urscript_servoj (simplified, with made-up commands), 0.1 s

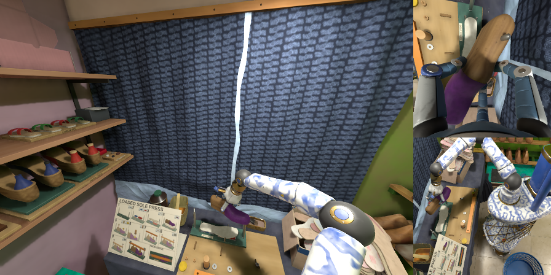R joints 70 55 79 104 123 -53 -104, 568 -105 1009, 32 15 -93, 62 -78 9, 41, tips 0 -39 147, 19 14 144, -19 13 144. Torso joints 569. Base. Head -13 21. Camera 31 130 1633, 91 -21 -36, -22 -97 0
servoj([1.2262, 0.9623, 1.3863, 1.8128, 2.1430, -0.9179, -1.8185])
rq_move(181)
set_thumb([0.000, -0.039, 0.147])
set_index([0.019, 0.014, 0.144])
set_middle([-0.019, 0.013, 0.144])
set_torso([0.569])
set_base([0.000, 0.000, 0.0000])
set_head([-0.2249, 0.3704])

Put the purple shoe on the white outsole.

servoj([1.1422, 1.0668, 1.3508, 1.7828, 2.0803, -0.8659, -1.9212])
rq_move(207)
set_thumb([0.000, -0.016, 0.139])
set_index([0.017, -0.002, 0.140])
set_middle([-0.018, 0.001, 0.141])
set_base([0.000, 0.000, 0.0001])
